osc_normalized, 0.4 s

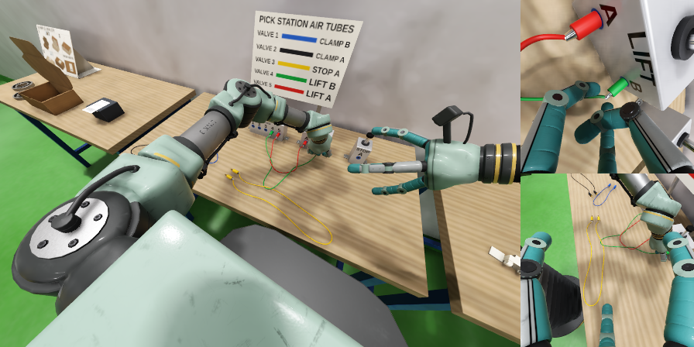R 436 -31 317, 9 81 -58, 83 -38 -40, 142, tips 0 -82 147, 71 41 147, -71 41 147. L 712 115 51, 51 -8 -85, 85 19 49, 28, tips 0 -27 100, 17 -9 147, -17 -10 147. Base. Head 33 52. Camera 91 40 608, 52 33 -79, 54 -84 0

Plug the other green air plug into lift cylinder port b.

[0.000, 0.000, 0.000, 0.000, 0.000, 0.000, -1.00, 0.000, 0.000, 0.000, 0.000, 0.000, 0.000, 0.000, 0.000, 0.000, -0.034, -0.002, 0.040, 0.001, 0.002, -0.042, 0.61, 0.000, -0.002, 0.011, 0.000, 0.000, 0.000, 0.000, 0.000, 0.000, 0.000, 0.000, 0.000, 0.000, 0.000]
